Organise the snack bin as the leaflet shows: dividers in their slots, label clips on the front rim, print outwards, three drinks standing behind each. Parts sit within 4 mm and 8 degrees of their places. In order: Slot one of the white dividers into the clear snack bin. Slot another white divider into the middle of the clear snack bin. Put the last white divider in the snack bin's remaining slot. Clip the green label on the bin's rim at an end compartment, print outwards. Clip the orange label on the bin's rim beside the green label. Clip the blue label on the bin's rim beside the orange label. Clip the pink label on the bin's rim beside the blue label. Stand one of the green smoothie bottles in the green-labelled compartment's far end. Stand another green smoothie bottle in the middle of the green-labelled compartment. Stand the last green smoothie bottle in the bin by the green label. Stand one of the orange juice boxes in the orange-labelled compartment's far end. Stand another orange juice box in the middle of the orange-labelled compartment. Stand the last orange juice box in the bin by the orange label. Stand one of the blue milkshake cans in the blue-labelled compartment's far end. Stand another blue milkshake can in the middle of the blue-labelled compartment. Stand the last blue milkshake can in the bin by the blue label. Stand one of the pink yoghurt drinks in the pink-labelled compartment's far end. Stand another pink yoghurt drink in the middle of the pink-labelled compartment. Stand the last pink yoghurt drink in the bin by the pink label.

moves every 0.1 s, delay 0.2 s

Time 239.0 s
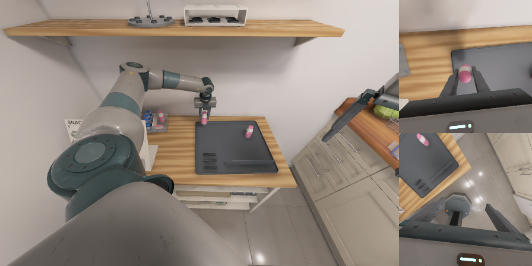C547 R597570296500600500571500429128e636505220 L504653426499598518600500508040e435560378 E545547

L426492510
L426491510
L426491510
L425491510
L425492510
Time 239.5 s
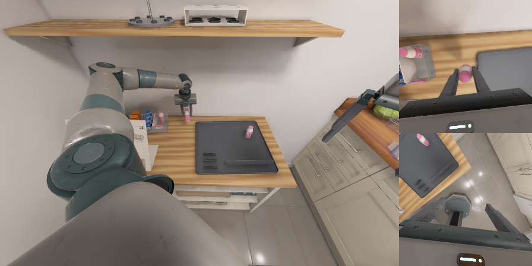C547 R597570296500600500571500429128e637505220 L475650431499598517600500508040e413558370 E545547

L425491510
L426491510
L428491509
L432492509
L443493507
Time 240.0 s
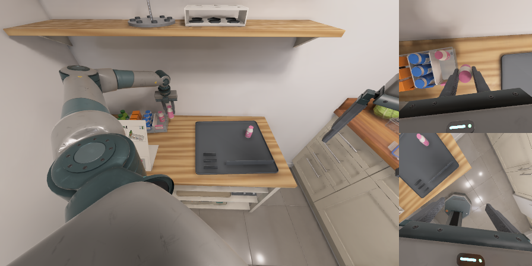C547 R597570296500600500571500429128e637505220 L443647436499598517600500508040e394556358 E545547

L457494505
L474495503
hold
hold
hold
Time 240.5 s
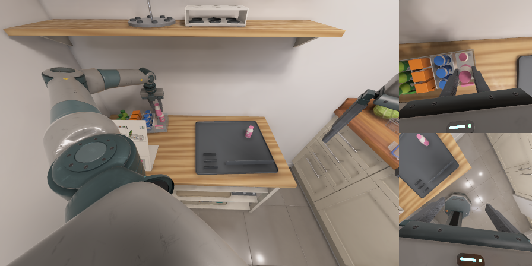C547 R597570296500600500571500429128e637505220 L427646438499598517600500508040e389556354 E545547

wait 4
L501498498
hold
hold
hold
L500507498
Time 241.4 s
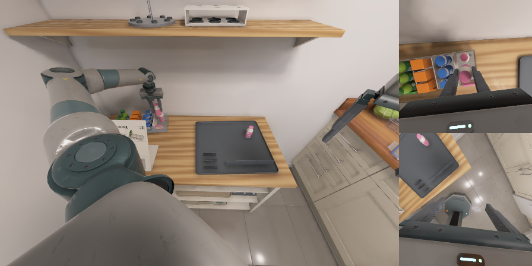C547 R597570296500600500571500429128e637505220 L426646438499598517600500508040e389556354 E545547

L500517498
L500529498
L500536498
L500540498
L500541498
